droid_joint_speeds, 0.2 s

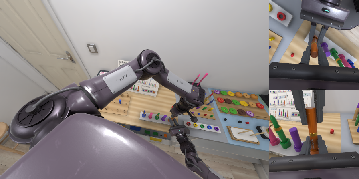R joints 32 40 -102 78 42 9 -124, 481 -66 65, 71 67 -21, 68 -73 -1, 18. L joints 90 -10 -125 66 -58 14 -137, 481 -67 130, -1 0 -100, -80 60 1, 19. Torso joints 887. Base. Head 34 53. Camera 118 40 770, 50 34 -80, 55 -83 0

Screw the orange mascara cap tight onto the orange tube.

[0.00, 0.00, 0.00, 0.00, 0.00, 0.00, 0.00, 0.69, 0.00, 0.00, 0.00, 0.00, 0.00, 0.00, 0.00, 0.71, 0.000, 0.000, 0.000, 0.00, 0.00, 0.00]
